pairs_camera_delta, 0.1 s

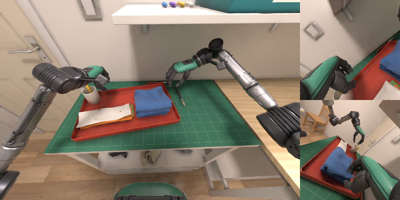R 122 -80 513, -26 67 70, -96 -10 -26, 25, tips 15 26 124, 21 67 126, 4 67 125, -13 67 121, -28 70 109. L -208 -72 468, 3 39 92, -6 92 -39, 26, tips 15 -26 124, 21 -67 126, 4 -67 126, -13 -67 122, -27 -70 109. Base. Head 0 36. Camera 456, 0 -68 -73

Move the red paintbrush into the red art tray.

R: position x=-1 y=+0 z=+1 rotation rx=+0.0 ry=+0.0 rz=+0.0 grip=+1 thumb thumb_x=+0 thumb_y=+0 thumb_z=+0 index index_x=+0 index_y=+1 index_z=+0 middle middle_x=+0 middle_y=+0 middle_z=+0 ring ring_x=+0 ring_y=+0 ring_z=+0 little little_x=+0 little_y=+0 little_z=+0 | L: position x=-1 y=+0 z=+1 grip=+1 thumb thumb_x=+0 thumb_y=+0 thumb_z=+0 index index_x=+0 index_y=+0 index_z=+0 middle middle_x=+0 middle_y=+0 middle_z=+0 ring ring_x=+0 ring_y=+0 ring_z=+0 little little_x=+0 little_y=+0 little_z=+0 | base forward=+6 left=-50 turn_left=-0.7
